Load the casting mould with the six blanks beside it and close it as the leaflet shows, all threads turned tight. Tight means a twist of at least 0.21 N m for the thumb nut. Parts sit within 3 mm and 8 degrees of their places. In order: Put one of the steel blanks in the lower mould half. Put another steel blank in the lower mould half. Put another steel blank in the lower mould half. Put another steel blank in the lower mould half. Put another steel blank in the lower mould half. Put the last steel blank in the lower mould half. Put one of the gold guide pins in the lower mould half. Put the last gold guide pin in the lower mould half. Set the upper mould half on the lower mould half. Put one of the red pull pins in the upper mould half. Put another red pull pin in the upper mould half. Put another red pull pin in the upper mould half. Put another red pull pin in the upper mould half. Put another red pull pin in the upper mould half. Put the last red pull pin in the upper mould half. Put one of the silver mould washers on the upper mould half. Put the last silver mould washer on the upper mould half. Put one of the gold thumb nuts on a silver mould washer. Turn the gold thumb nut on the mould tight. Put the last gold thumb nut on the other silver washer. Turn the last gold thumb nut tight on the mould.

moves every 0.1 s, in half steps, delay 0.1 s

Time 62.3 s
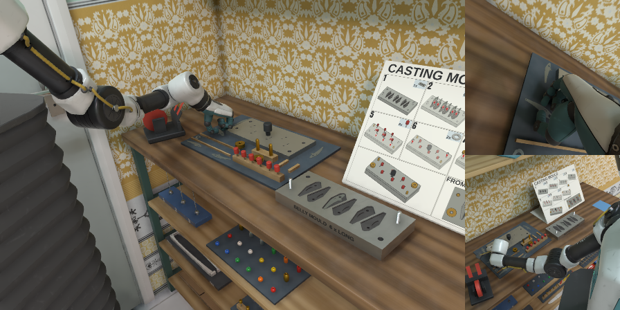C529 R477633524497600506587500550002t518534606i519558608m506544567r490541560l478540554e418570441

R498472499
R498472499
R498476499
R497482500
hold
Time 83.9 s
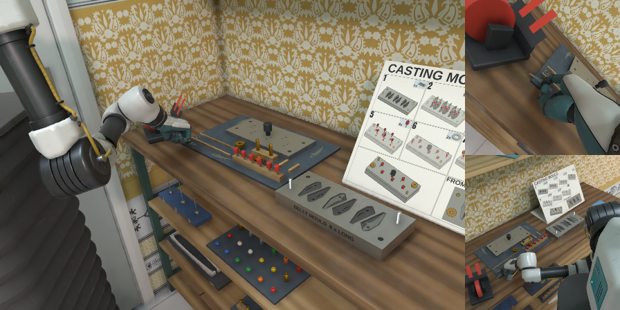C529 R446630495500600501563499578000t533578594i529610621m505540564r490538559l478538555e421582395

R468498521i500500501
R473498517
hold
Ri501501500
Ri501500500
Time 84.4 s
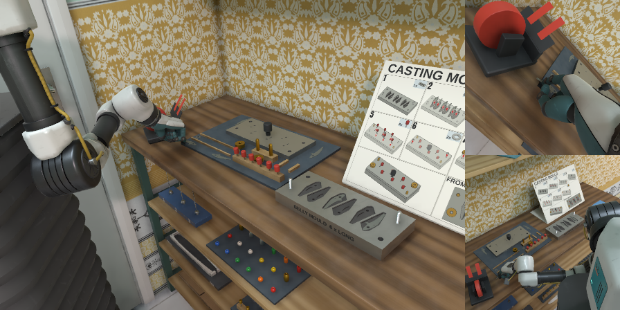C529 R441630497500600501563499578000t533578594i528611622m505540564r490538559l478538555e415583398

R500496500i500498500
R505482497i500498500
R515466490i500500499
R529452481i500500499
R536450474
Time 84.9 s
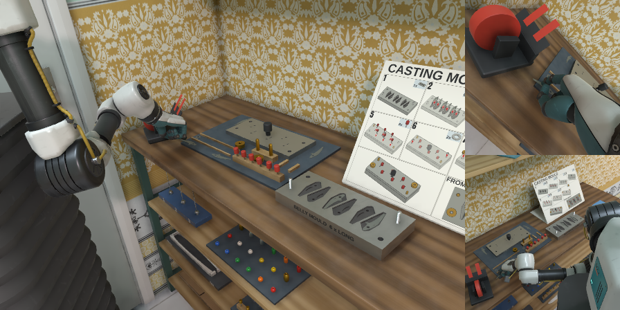C529 R443626496500600501563499578000t533578594i529610621m505540564r490538559l478538555e418583397

R527474480
R513502491
R503508498i500500501
hold
hold
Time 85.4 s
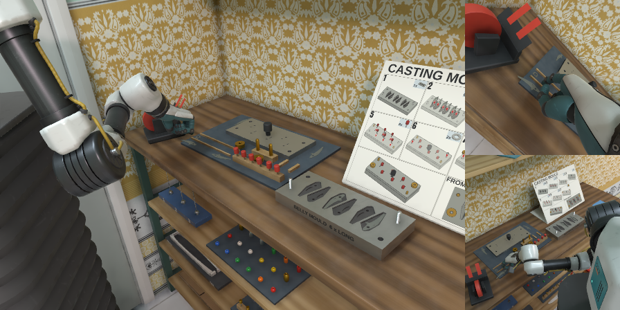C529 R449622492500600501563499578000t533578594i529610621m505540564r490538559l478538555e429579392

hold
R498516501
R498530501498498501500
R497532502
R498526504
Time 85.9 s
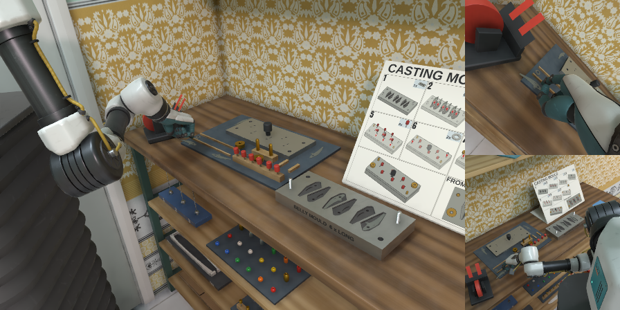C529 R449626492500600500562500578000t533578594i529610622m505540564r490538559l478538555e428579393

R498520501
R498512501
Ri500501499
hold
hold
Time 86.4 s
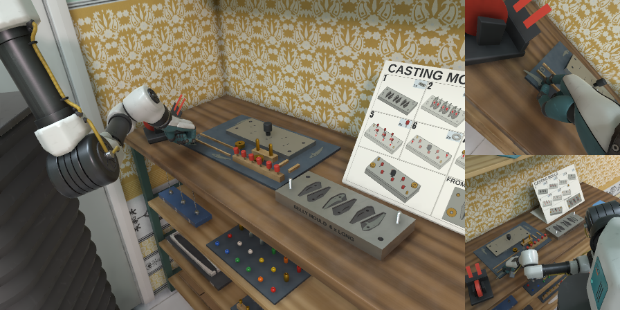C529 R449630493500600500562500578000t533578594i529610622m505540564r490538559l478538555e426580393

Ri500499500
hold
R496502501i500499501
R492502503i500498501
R489500505i500498501
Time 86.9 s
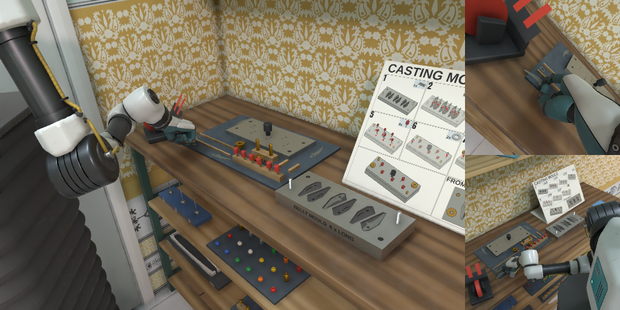C529 R449630493500600501562499578000t533578594i529611621m505540564r490538559l478538555e426580393

R490500507
R490502507i501498501
R488502508
R487500506
R489500505i501497501
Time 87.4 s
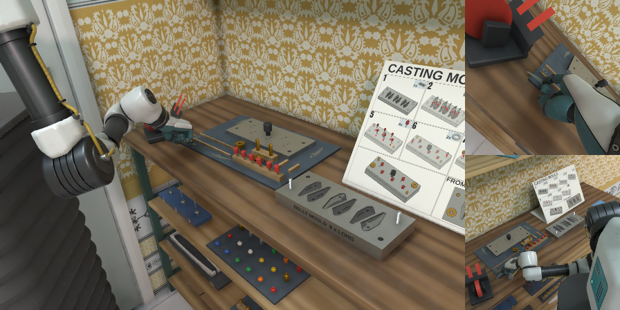C529 R447630494500600501562499578000t533578594i528611621m505540564r490538559l478538555e422581394

hold
R497502502i501497501
hold
Ri502497501
R499500498
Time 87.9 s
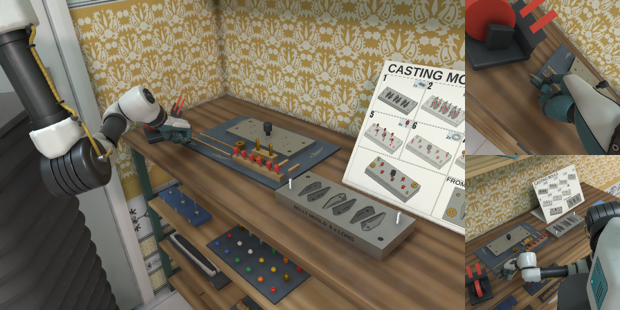C529 R446630495500600501562499578000t533578594i528610621m505540564r490538559l478538555e421582395

R504494495
R512486490
R523488480
R531494475i499501500
R525504479
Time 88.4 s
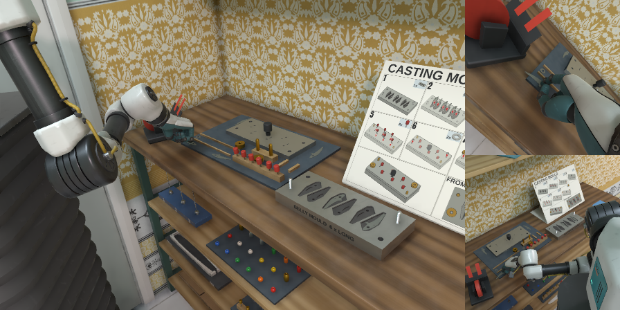C529 R449628492500600500562500578000t533578594i530608622m505540564r490538559l478538555e426580393

R514508489i499502499
R500506500
R493502507
R488500510
R486500511
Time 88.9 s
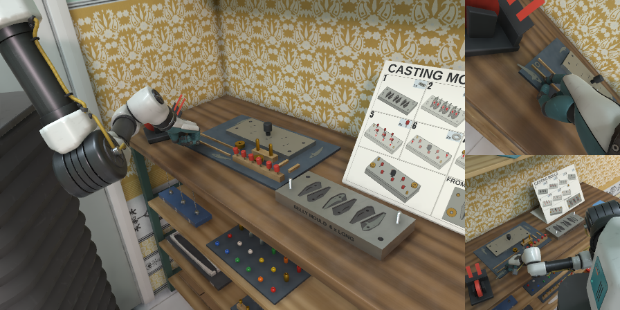C529 R452630490500600500562500578000t533578594i529610621m505540564r490538559l478538555e430577390

R486498511
R488498510i500499501
R491498508
hold
hold
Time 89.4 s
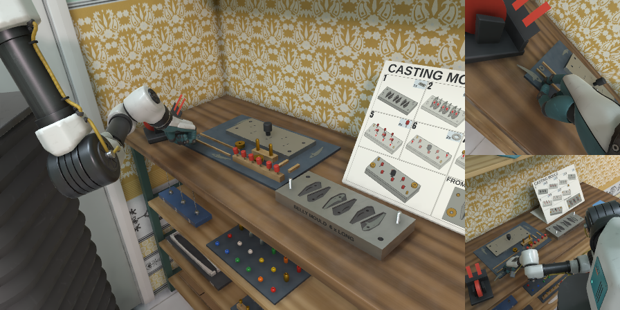C529 R449630492500600500562500578000t533578594i528610621m505540564r490538559l478538555e426580393

R498500501
R498498501i501499500
R498486501
R498470501
R498454501
